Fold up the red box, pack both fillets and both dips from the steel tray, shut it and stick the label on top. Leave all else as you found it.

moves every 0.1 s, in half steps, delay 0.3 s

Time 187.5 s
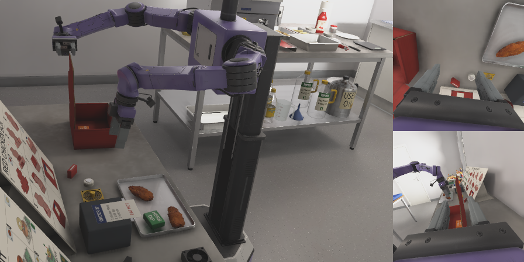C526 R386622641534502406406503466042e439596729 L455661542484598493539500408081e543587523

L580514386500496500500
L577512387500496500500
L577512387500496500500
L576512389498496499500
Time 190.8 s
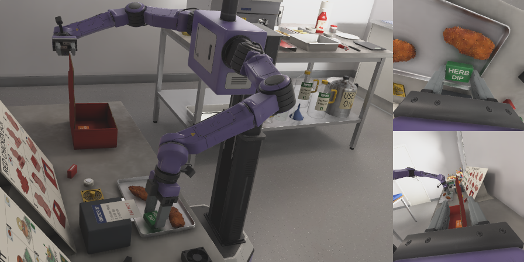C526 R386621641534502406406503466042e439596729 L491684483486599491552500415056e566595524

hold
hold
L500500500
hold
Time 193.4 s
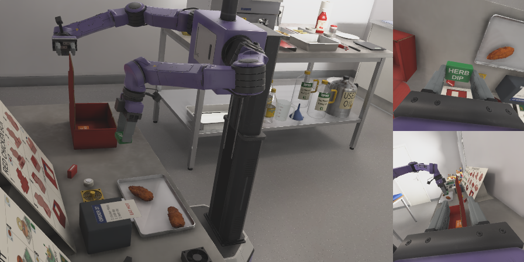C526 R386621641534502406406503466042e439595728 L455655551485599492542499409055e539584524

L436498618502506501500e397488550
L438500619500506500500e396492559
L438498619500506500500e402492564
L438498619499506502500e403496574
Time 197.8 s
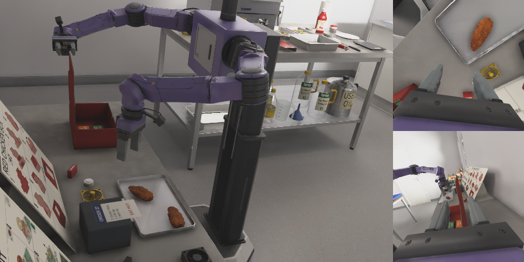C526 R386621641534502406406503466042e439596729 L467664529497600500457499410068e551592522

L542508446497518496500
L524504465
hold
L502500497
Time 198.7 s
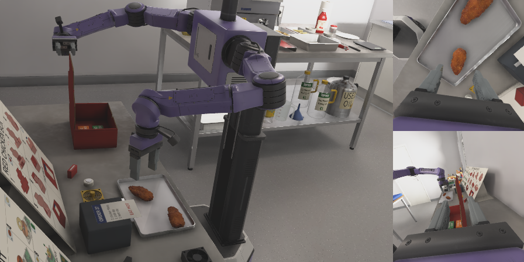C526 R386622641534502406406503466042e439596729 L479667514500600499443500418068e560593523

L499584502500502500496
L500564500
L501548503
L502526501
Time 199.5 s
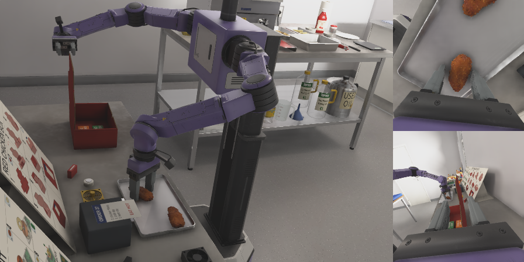C526 R386621641534502406406503466042e439596729 L479686514501600500442500418057e554596523

hold
L500500500500500500493
hold
L500500500500500500493
hold
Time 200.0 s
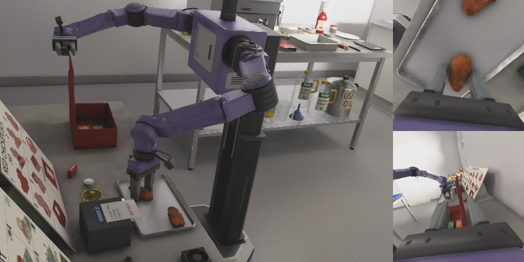C526 R386621641534502406406503466042e439596729 L479686515501600500442500418044e554596523

L500500500500500500493
hold
L500500500500500500493
hold
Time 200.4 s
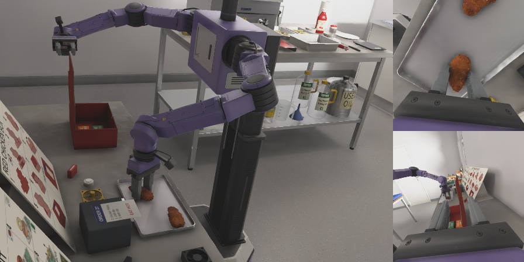C526 R386621641534502406406503466042e439596729 L479686514500600500442500418039e554596523

hold
L500480500
L499456502
L494424510500498500500
L487406523500494500500
L477396542500486500500e505486498
L467396559501478498500e489484499
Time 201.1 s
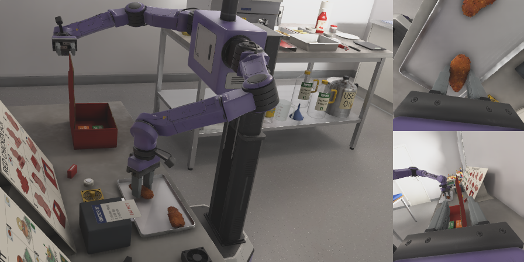C526 R386622640534502406406503466042e439596729 L478682515500600499442500419039e556595523

R499500502 L456408579501472498500e469486499
L446424593501472498500
L439452606500472500500
L433474612500472500500
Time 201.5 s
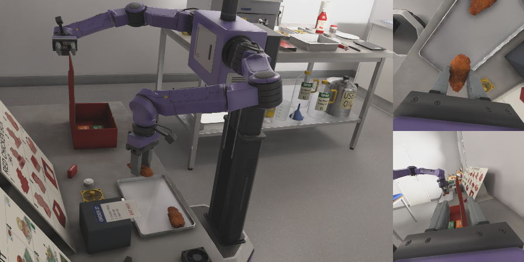C526 R386621641534502406406503466042e439596729 L474664522500600499450500413039e555592523

L431490615502472501500
L428496616502472501500
L428498616502470501500e401484525
L428500616500470500500e396488534
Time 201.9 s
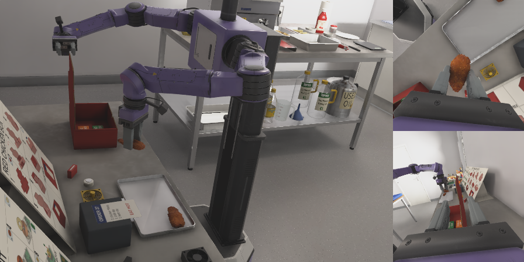C526 R386621641534502406406503466042e439596729 L463656541501600499466499406039e542588523

L428498616500470500500e396486543
L428498616501472503500e398484551
L428498616501472503500e401486559
L429500614501472503500e407490565
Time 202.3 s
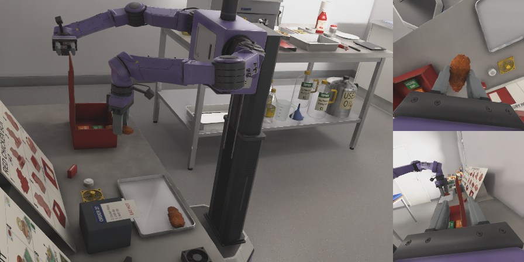C526 R386621641534502406406503466042e439596729 L451656561501600499484500401038e523585529

L429498614502472501500e408490575
L429498614501472503500e410496583
L428498616501472503500e414498592
L428500616501472503500e423502597
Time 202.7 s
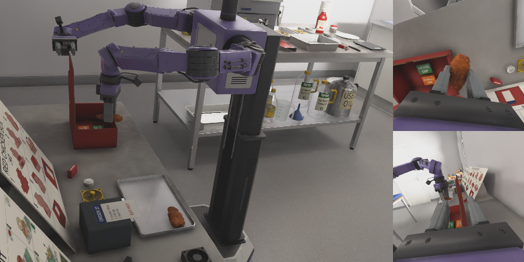C526 R386621641534502406406503466042e439596729 L438656581501600499501499400038e505582541

L428500616501472503500e427508606
L430506612501472503500
L437532600501476503500
L448566581502482501500
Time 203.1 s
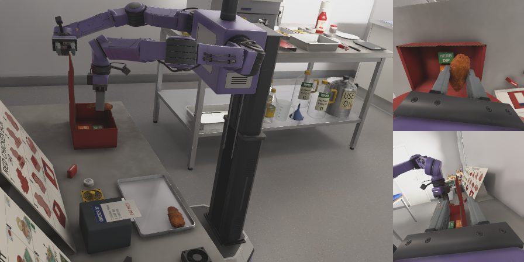C526 R386622641534502406406503466042e439596729 L425655602501600499518499402038e491582558

L466598549e473566569
L480614519501496503500e486572542
L491610500e495568520
L496598495
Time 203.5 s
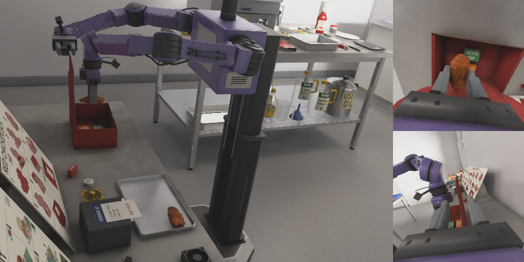C526 R386621641534502406406503466042e439596729 L415662619502600500532499405038e482589576

L497576496
L499556497
L499532497
L499514497500500500510
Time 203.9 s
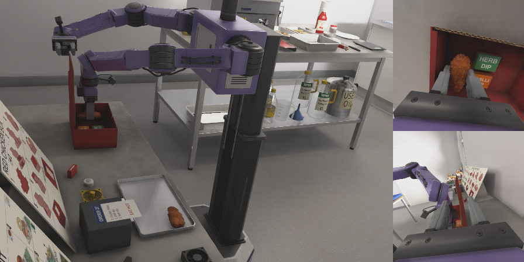C526 R386622641534502406406503466042e439596729 L413681620501600500533500406038e482600581

L499502497500500500508
hold
hold
L501496498
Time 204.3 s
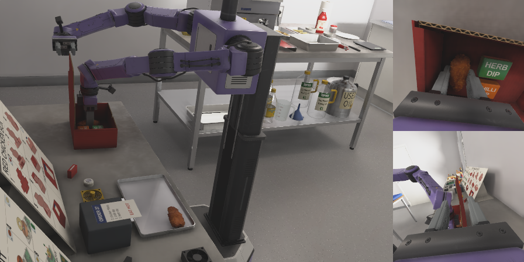C526 R386621641534502406406503466042e439596729 L413686620500600500533500406048e482602582

L503480499
L503456499
L502426501e499460481
L503404499e503446474
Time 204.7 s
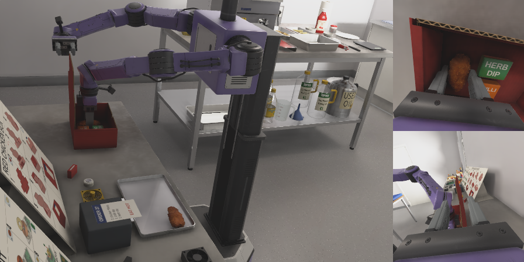C526 R386622641534502406406503466042e439596729 L413686620500600500533500406046e482602581

L511388488500498500500e508436461
L519388470500494500500e516432447
L534416434501482498500
L546452405501472498500
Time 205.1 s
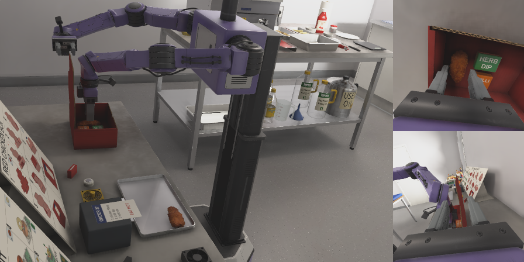C526 R386622641534502406406503466042e439596729 L413673620500600500533500406046e482593577

L555482382499464497500e555464398
L558492376499462497500e559474402
L558498376499462497500e566484406
L558498376500462500500e571480414
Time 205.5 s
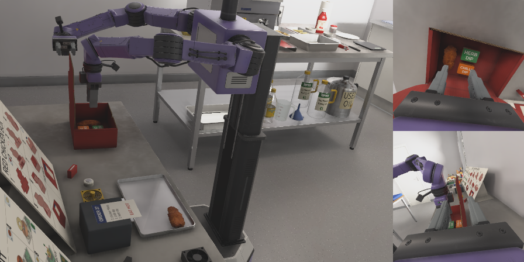C526 R386621641534502406406503466042e439596729 L420660608500600500543500410046e489583561

L559498377500462500500e574486420
L559498377500462500500e578488427
L563500379499462497500e581494433
L566504381499462497522e585496438
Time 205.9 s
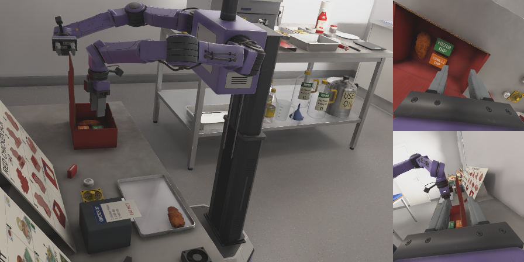C526 R386622641534502406406503466042e439596729 L429659587500600500563500422046e501579545

L575506386499462497500e592500442
L582510390501462498500e599504445
L588512396501462498500e602508452
L590512397498462499500e606514458
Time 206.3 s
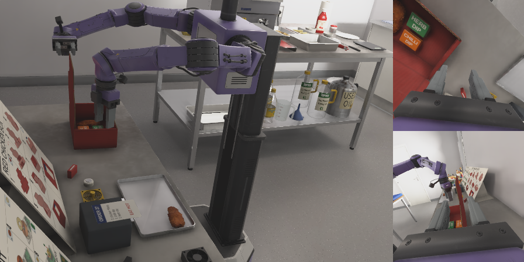C526 R386621641534502406406503466042e439595729 L441659566500600500579500439068e517578534

L591512399498462499500e606518465
L591512399498462499500e607524473
L590512397501462498500e607528480
L590512397499462497500e608534487
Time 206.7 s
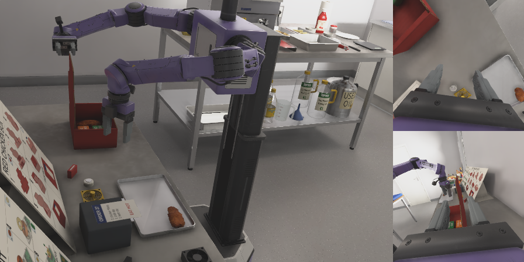C526 R386621641534502406406503466042e439596729 L456660547500600500591500459068e536581526

L590512397499460497500
L592514398498462499500
L592514398498462499500
L592512398498462499500
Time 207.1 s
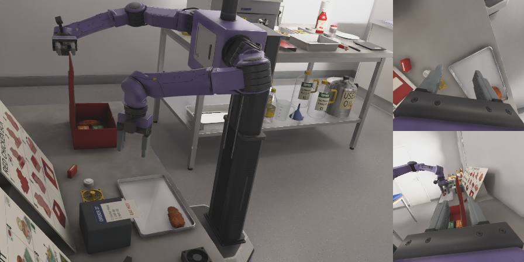C526 R386621641534502406406503466042e439596729 L469662532500600500597500478068e550584523

L592512398499462497500
L591512399499462497500
L585512405499464497500
L578512413498466499500
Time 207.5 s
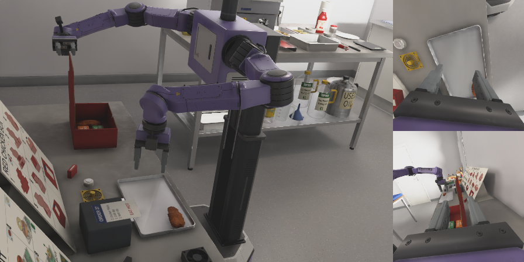C526 R386621641534502406406503466042e439596729 L487664511500600500600500504068e570594525

L567510425498472499500
L554508441500478500500
L532504463
hold
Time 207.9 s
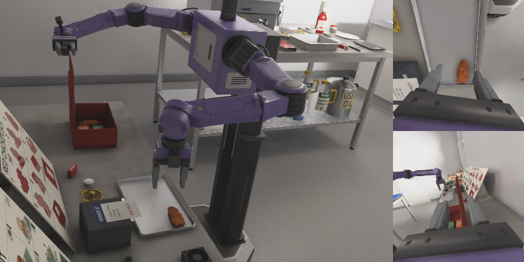C526 R386621641534502406406503466042e439596729 L500666497500600500597500523068e577599527

L503500495498498499500
hold
hold
L497536505500496500493
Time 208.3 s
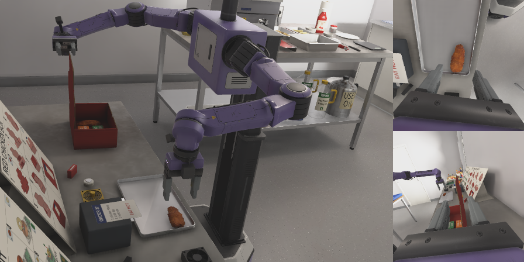C526 R386621641534502406406503466042e439596729 L507667489500600500595500532068e580601528

L493572508500494500500
L492592510500494500493
L494584506500496500493
L498566503
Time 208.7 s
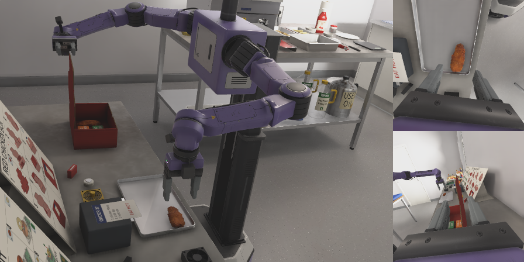C526 R386621641534502406406503466042e439596729 L507670489500600500594500534061e579600528

L499548502
L500526500
hold
L500502500
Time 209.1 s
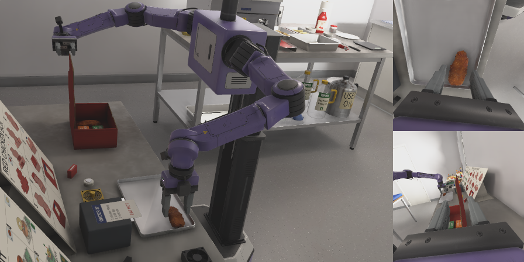C526 R386622641534502406406503466042e439596729 L506684490501600500593499536054e574597526

hold
L500500500500500500493
hold
L500500500500500500493
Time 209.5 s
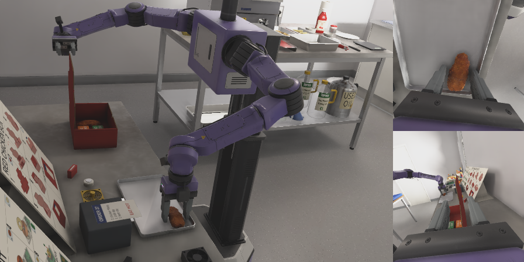C526 R386621641534502406406503466042e439596729 L506686490500600500593500536054e574597526

hold
L500500500500500500493
hold
hold
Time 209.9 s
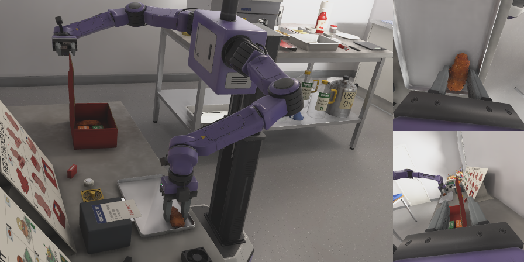C526 R386621641534502406406503466042e439596729 L506686490500600500593500536042e573597526

hold
L500480500500500500493
L499458502
L495428509500502500500
L491412520500506500500
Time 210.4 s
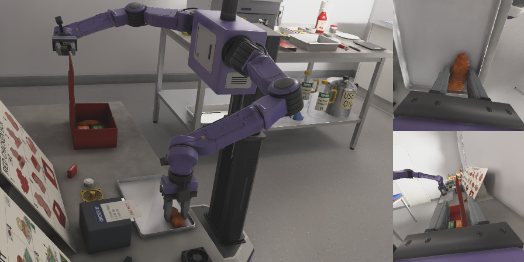C526 R386621641534502406406503466042e439596729 L506686490501600500593499536039e574597526

L481400538500520500500
L469398556501534498500
L456406571501542498500
L444422583501544498500
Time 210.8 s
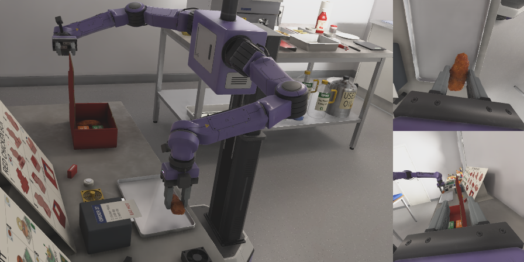C526 R386621641534502406406503466042e439596729 L504672493500600500595500533039e579600528

L432446593501546498500
L422468599501546498500
L418488601501546498500
L417496600502546501500
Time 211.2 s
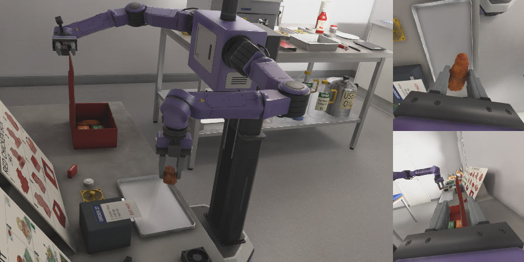C526 R386621641534502406406503466042e439596729 L495657507500600499600500507039e577598527

L416498602502546501500
L414498601502546501500
L414500601502546501500e398456498
L414500601502546501500e397466504
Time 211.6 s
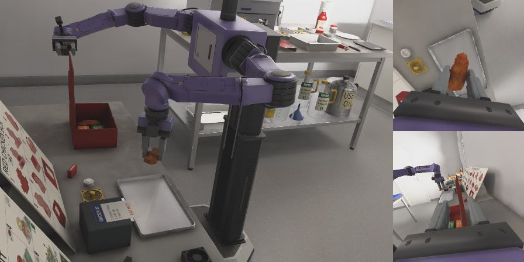C526 R386621641534502406406503466042e439596729 L481655524501600499598499479039e563589523

L416500602502546501500e395470512
L416500602502546501500e393470520
L414500601502544501500e390476528
L414498601502544501500
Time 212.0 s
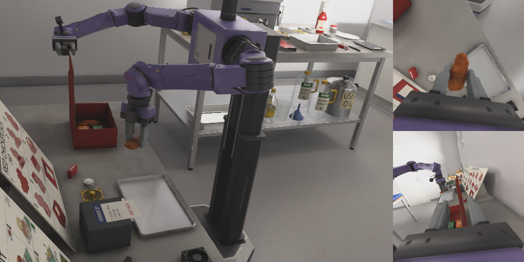C526 R386621641534502406406503466042e439596729 L466655542501600499588498452039e545582524

L414500601502546501500
L414500601501546503500e398496546
L414500601501546503500e399504554
L414500601501546503500e402510560
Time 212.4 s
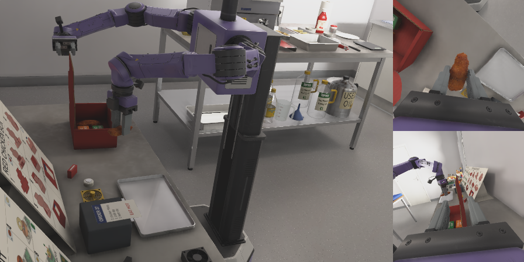C526 R386621641534502406406503466042e439596729 L451655559502600499572498430039e525577530

L414502601502546501500e404512570
L418512598502544501500e411520574
L428540584502534501500e423536569
L444574563501524503500e438552557
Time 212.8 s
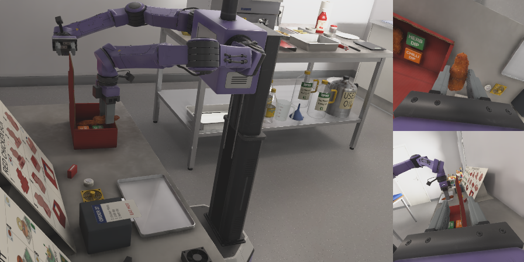C526 R386621641534502406406503466042e439595729 L435655577501600499549499413039e507578540

L464602535501512503500e457564540
L482612515
L493606501
L498592499
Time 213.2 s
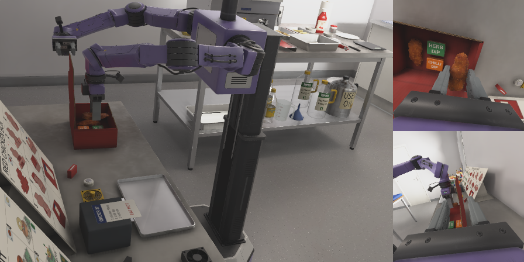C526 R386621641534502406406503466042e439595729 L425666589501600499534499406039e495586551

L499570497
L498552499e495532509
L499530497e498522503
L500514500500500500510
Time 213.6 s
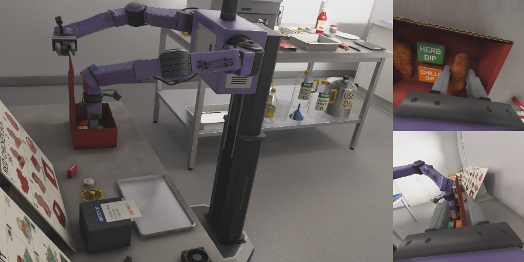C526 R386621641534502406406503466042e439595729 L424683589501600500533499406039e492595555

L500502500500500500509
L500498500
L502480501
L502458501
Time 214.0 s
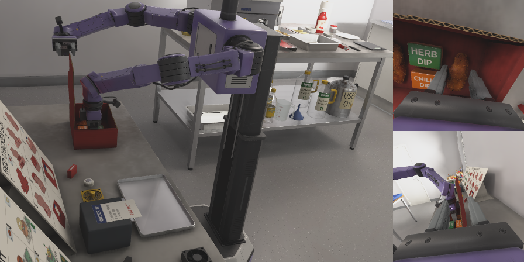C526 R386621641534502406406503466042e439595729 L424687589501600500533499406049e492597555

L503430502
L505410503e511454484
L510400519501500503500e513446484
L514402540499500506493e508446493
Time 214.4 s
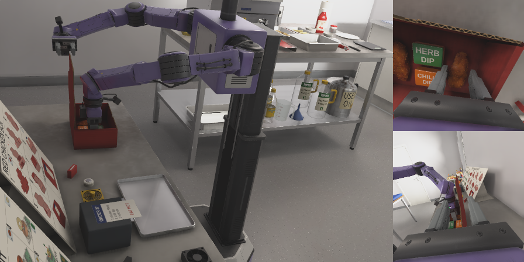C526 R386621641534502406406503466042e439595729 L424681589501600499533499406048e492593554

L521428573496500511500e501450507
L529460601494500515493e489458524
L534484615493500517500e484466532
L532494612495500518493e480470539
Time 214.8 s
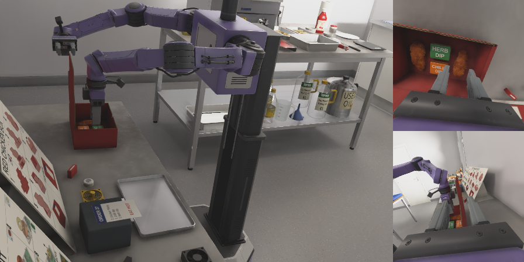C526 R386621641534502406406503466042e439596729 L426664595497600499533500406041e495584552

L527506595497500514500e476486544
R503500495 L521522573497500510493e479498538
R509500475 L512532544
R516500451497502501500 L505536519499500502493
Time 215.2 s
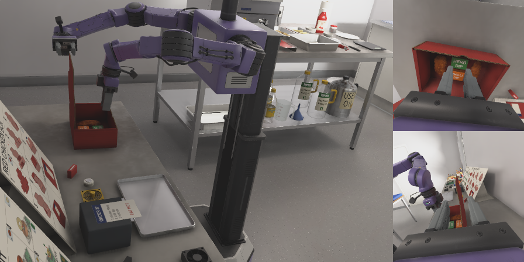C526 R386621641534502406406503466042e439596729 L431662615486599495533500406027e491579559

R520498440 L503528504
R521498443496502500500 L501522498502500501495
R516498454 L501514498
R512500466 L501516498500500500497
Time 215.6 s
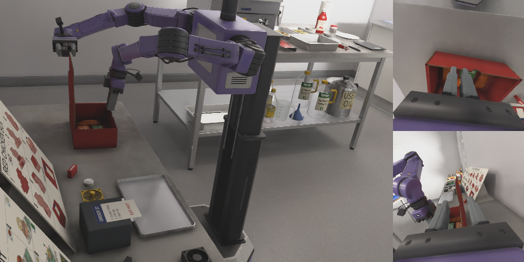C526 R388621634533501406406502467042e439595727 L433668621485599493534499406013e489580563

R505502478
hold
hold
hold
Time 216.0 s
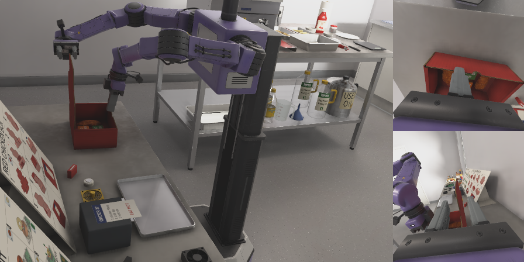C526 R391621627533500406406502467042e438595725 L433668621483598494534500406000e489581563

R497500501
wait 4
R494502499
hold
hold
hold
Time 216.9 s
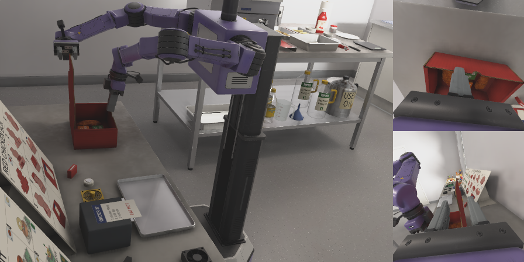C526 R391621627533500406406502467042e438595725 L433668621484598494534500406000e489581563

R497502498
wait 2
R502502480
R510504462
R513504452
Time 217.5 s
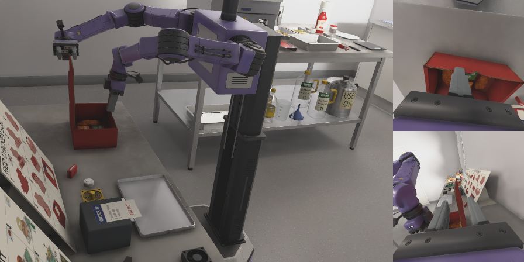C526 R391621627533500406406502467042e438595724 L433668621484598494534500406000e489581563

R511504460500500500460
R504502477500500500460
R500502491500500500475
hold
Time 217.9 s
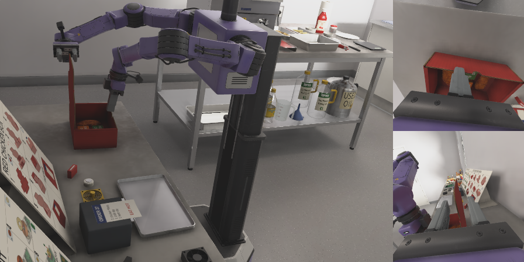C526 R393621620533500406406502467025e437595721 L433668621484598494534500406000e489581563

R499502497498500503500
R508504502490500531500
R519506506478500561500
R527510508470500582500e508516539
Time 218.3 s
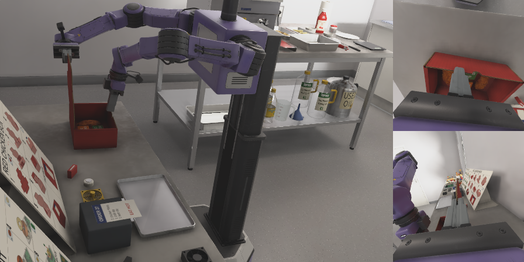C526 R393621620533500406406501467002e437595721 L433668621484598494534500406000e489581563

R529516509468500590500
R527520508467500592500
R526526507466500593500
R522530505469498593500
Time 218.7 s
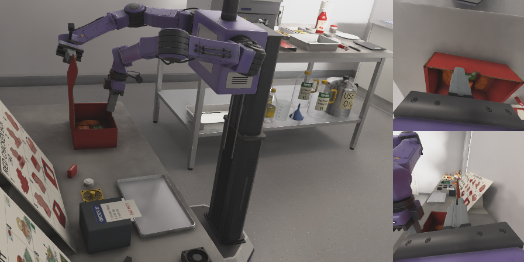C526 R398622621533500405414459470002e439597727 L433668621483598494534500406000e489581563

R518534505469498593500
R512536502469498593500
R509538500469500593500
R503540499469500593500
